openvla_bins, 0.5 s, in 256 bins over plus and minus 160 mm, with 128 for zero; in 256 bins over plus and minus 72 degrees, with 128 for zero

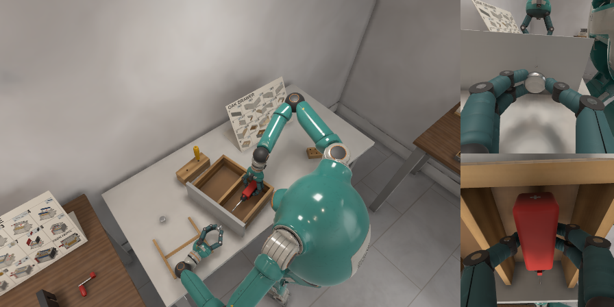R 105 181 1497, -15 74 65, 79 49 -38, 35, tips 0 -26 144, 12 26 146, -12 26 147. L -58 365 1396, 63 -60 49, 78 49 -39, 20, tips 0 18 144, 12 -20 146, -12 -19 146. Base. Camera 1403, -2 -60 -80

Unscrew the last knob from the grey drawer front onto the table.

127 112 106 128 128 128 41 128 128 128 128 128 128 128 128 128 98 105 128 108 116 138 10 128 128 128 128 128 128 128 128 128 128 128 128
